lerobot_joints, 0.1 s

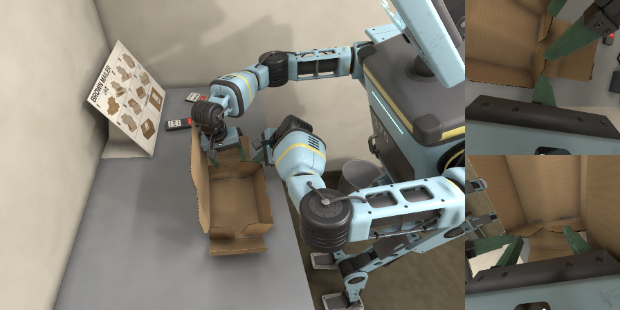R joints 106 15 -83 64 -88 101 -40, 548 -98 94, -29 -1 -96, 96 0 -29, 82. L joints 107 8 -97 106 -129 71 110, 455 -103 86, 41 -31 -86, 0 -94 34, 0. Torso joints 417. Base. Camera 591 559 801, -6 -69 -72, -100 8 0
{"right_j1.pos": 106.0, "right_j2.pos": 14.8, "right_j3.pos": -83.4, "right_j4.pos": 64.1, "right_j5.pos": -87.5, "right_j6.pos": 101.2, "right_j7.pos": -39.8, "right_grip.pos": 74, "left_j1.pos": 107.4, "left_j2.pos": 7.7, "left_j3.pos": -97.2, "left_j4.pos": 105.8, "left_j5.pos": -128.9, "left_j6.pos": 71.0, "left_j7.pos": 110.0, "left_grip.pos": 0, "t1.pos": 417.3, "forward.pos": 0.0, "left.pos": 0.0, "turn_left.pos": 0.0}

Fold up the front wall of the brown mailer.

{"right_j1.pos": 105.3, "right_j2.pos": 13.8, "right_j3.pos": -83.7, "right_j4.pos": 61.5, "right_j5.pos": -86.9, "right_j6.pos": 101.8, "right_j7.pos": -41.4, "right_grip.pos": 75, "left_j1.pos": 106.9, "left_j2.pos": 7.6, "left_j3.pos": -97.6, "left_j4.pos": 102.9, "left_j5.pos": -129.3, "left_j6.pos": 69.8, "left_j7.pos": 108.4, "left_grip.pos": 0, "t1.pos": 416.4, "forward.pos": 0.2, "left.pos": 0.1, "turn_left.pos": 0.0}
